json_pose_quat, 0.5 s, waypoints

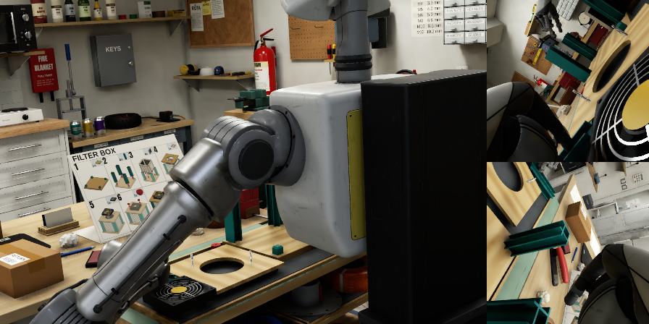R 712 -293 217, 57 1 -82, 5 100 4, 25, tips 14 22 134, 16 80 135, 7 47 80, -11 43 71. L 550 196 47, 55 -22 -81, -37 80 -47, 7, tips 16 -34 135, 17 -67 135, 7 -47 80, -11 -43 71. Base. Camera -769 779 617, 82 -53 -21, -56 -83 -7
{"right": {"position": [0.712, -0.293, 0.217], "rotation": [0.297, 0.030, 0.954, 0.014], "gripper": 0.025, "thumb": [0.014, 0.022, 0.134], "index": [0.016, 0.080, 0.135], "middle": [0.007, 0.047, 0.080], "ring": [-0.011, 0.043, 0.071]}, "left": {"position": [0.550, 0.196, 0.047], "rotation": [0.248, -0.255, 0.915, -0.187], "gripper": 0.007, "thumb": [0.016, -0.034, 0.135], "index": [0.017, -0.067, 0.135], "middle": [0.007, -0.047, 0.080], "ring": [-0.011, -0.043, 0.071]}, "base": [0.000, 0.000, 0.000]}

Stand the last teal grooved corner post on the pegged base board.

{"right": {"position": [0.712, -0.293, 0.216], "rotation": [0.294, 0.027, 0.955, 0.009], "index": [0.016, 0.079, 0.135], "ring": [-0.011, 0.044, 0.070]}, "left": {"rotation": [0.250, -0.251, 0.916, -0.190], "gripper": 0.000, "thumb": [0.018, -0.046, 0.135], "index": [0.018, -0.058, 0.136], "ring": [-0.011, -0.044, 0.071]}}
